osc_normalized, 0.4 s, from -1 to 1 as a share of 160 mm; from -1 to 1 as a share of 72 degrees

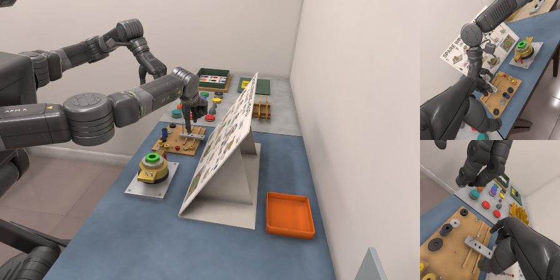R 578 217 66, 6 1 -100, 21 98 2, 44, tips 15 7 124, 15 89 125, 6 44 74, -10 40 66, -22 39 60. L 434 275 162, 0 0 -100, -81 58 0, 61, tips 15 -9 124, 24 -85 126, 6 -85 125, -10 -40 66, -21 -40 59. Base. Camera 619 -703 533, 2 87 -50, 100 -1 3

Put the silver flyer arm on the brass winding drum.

[-0.006, 0.000, -0.084, 0.007, 0.036, 0.000, 0.55, -0.004, 0.058, 0.001, 0.000, -0.077, 0.000, 0.000, 0.000, 0.000, 0.000, 0.000, 0.000, 0.000, 0.000, 0.000, 0.000, 0.000, 0.000, 0.000, 0.000, 0.000, -0.27, 0.000, 0.000, 0.000, 0.000, 0.000, 0.000, 0.000, 0.000, 0.000, 0.000, 0.000, 0.000, 0.000, 0.000, 0.000, 0.000, 0.000, 0.000]
